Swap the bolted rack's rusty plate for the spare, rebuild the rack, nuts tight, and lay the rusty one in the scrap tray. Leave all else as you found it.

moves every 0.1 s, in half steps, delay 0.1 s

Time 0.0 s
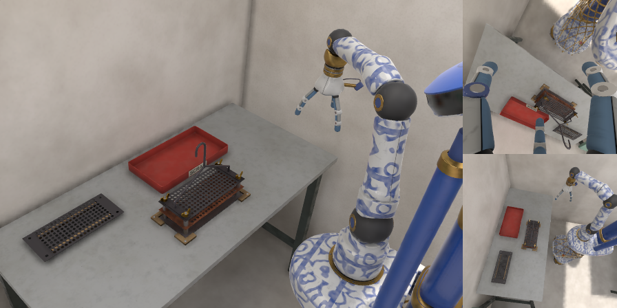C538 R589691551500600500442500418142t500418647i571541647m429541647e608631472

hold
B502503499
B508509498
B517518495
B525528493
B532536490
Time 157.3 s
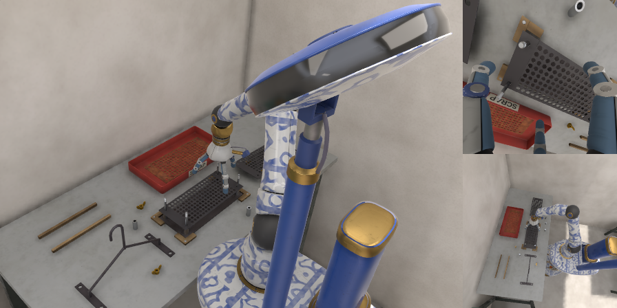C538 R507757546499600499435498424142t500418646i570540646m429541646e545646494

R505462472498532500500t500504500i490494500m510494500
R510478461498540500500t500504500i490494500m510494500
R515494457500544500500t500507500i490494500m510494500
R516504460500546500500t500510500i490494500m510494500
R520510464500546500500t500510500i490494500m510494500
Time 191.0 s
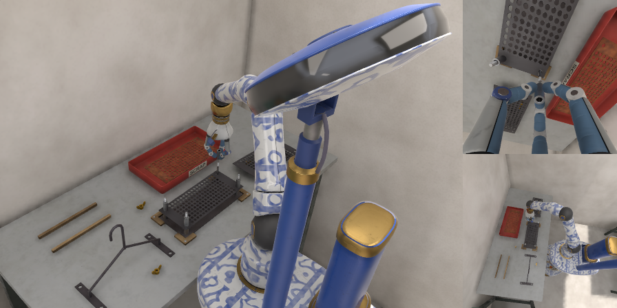C538 R507749564500600500435500576011t500486646i511507646m488507645e535649498

hold
hold
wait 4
R500510500
R498518500
R498520500
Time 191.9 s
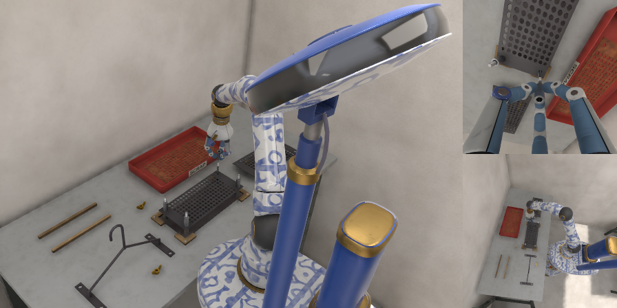C538 R507751565500600500435500576011t500486646i511507646m488507645e535650498

R500516500
R502514500
R500512500
R500516498
R500524498
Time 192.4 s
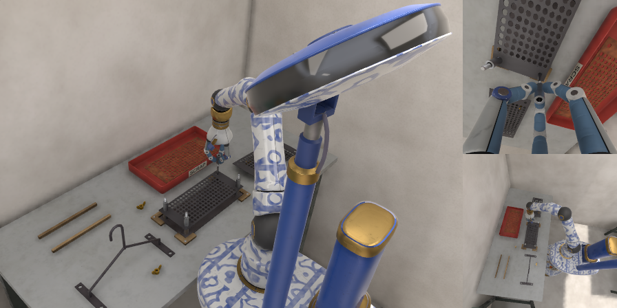C538 R507755565500600500434500576011t500486646i511507646m488507645e534651500

R500534500m509496496
R500542500
R500544500
R500540500
R500528500i490494494
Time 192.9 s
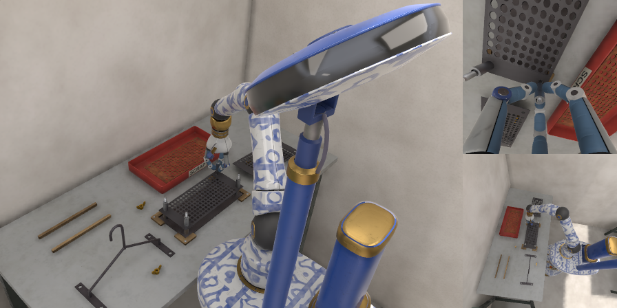C538 R507765565500600500435500576011t500486646i511507646m488507646e533655503

R500516498
R500506500
R500502500
hold
hold
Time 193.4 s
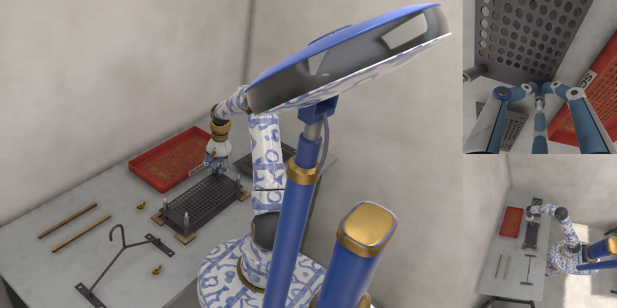C538 R507768565500600500435500576011t500487646i511507646m488507646e533657505

Rt500505498i493496496m507497497
Rt500502499i498498499m502499499
Rt500499500i501500500m499500500
Rt500499500i501501500m499501500
Rt500498500i501501500m498501500
Rt500498500i502501500m498501500
Rt500494500i505503500m495503500
Rt500494500i506503500
Rm496502500
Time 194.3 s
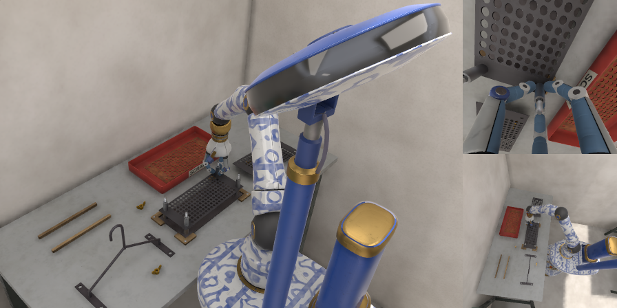C538 R507768565500600500435500576019t500482646i514509646m484509646e533657505

Rt500498500
R500496500
R500482500t500499501i501501501
R500464500t500496501i504502501m497502501
R500448500t500491500i508505500m492505500
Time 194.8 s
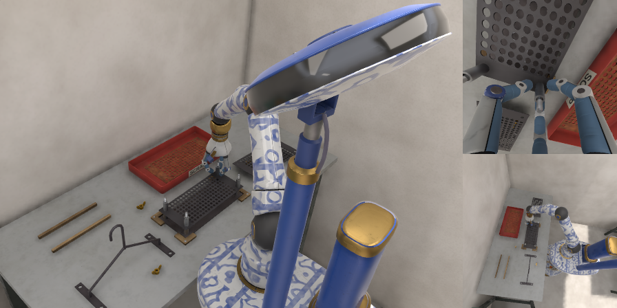C538 R507767565500600500435500576028t500478646i519511646m481511646e533656504

R502440500t500486500i512507500m488507501
R508440505498508500500t500484500i515508500m485508500
R517448512498518500500t500483500i516509500m484509500
R534472524498532498500t500483500i516509500m484509500
R547496531498540498500t500482500i516509500m484509500
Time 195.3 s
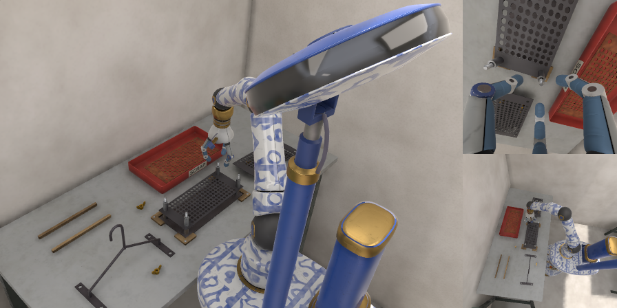C538 R508752566500600500439500579067t500458647i536520647m464520647e534651499

R551512534496546498500t500482500i516509500m484509500
R549518531496550498500t500483500i516509500m484509500
R545520529496552500500t500484499i516509499m484509499
R543520529498550500500t500486500i516509499m484509499
R543520529498550500500t500483496i515509496m485509496
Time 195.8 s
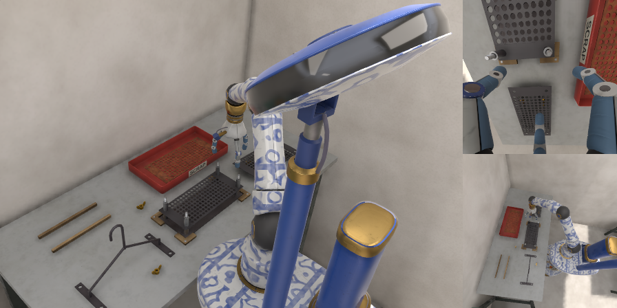C538 R521754574500600496477504597124t500430647i561535647m440535647e536656505

R541522527498550500500t500486495i515509493m485509493
R543522527498552500500t500487493i512507492m488507492
R543522527498552500500t500491495
R543524529496550500500t500493496m496503497
R545526529496550500500
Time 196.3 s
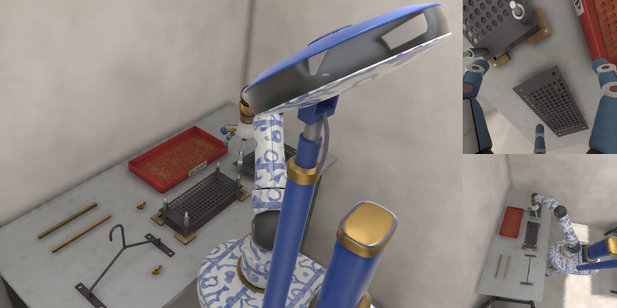C538 R532760581498600493524507597142t500408640i581547639m419547639e538664511

R547526531498548502500
R549526529500544502500
R545524529500536502500
R538520524500526500500
R521512514500514500500
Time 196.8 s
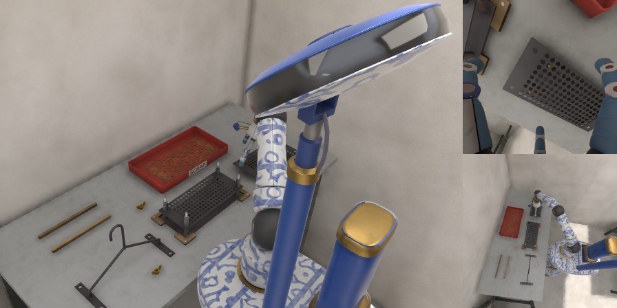C538 R544767589493599492561510578142t500404638i583548638m417548638e543675518

hold
hold
R500500500
hold
hold
hold
